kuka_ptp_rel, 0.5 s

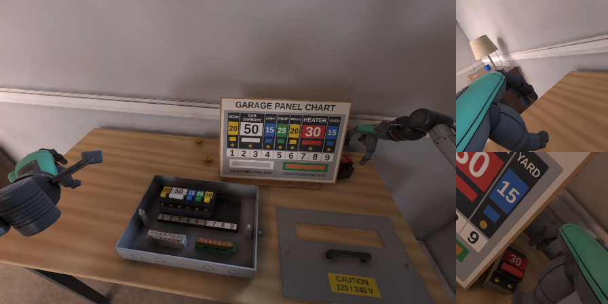R joints 40 49 -15 67 64 -62 -17, 598 -463 106, 3 8 -100, 99 12 4, 76, tips 15 1 124, 23 92 126, 6 92 125, -10 40 66, -21 39 59. L joints 3 71 -16 136 -3 -84 101, 468 359 196, 51 17 -84, -57 -66 -48, 48, tips 15 -15 124, 24 -78 125, 6 -78 125, -10 -40 66, -21 -39 60. Torso joints 287. Base. Camera 123 -5 553, 74 -5 -67, -6 -100 0

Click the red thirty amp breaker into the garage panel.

R: PTP_REL {A1 2.61, A2 -1.43, A3 -0.99, A4 -3.07, A5 -0.30, A6 -1.12, A7 -1.57}
R: GRIP(76.4)
L: PTP_REL {A1 0.31, A2 -0.29, A3 -0.24, A4 -0.25, A5 -0.05, A6 0.08, A7 -0.25}
L: GRIP(48.0)
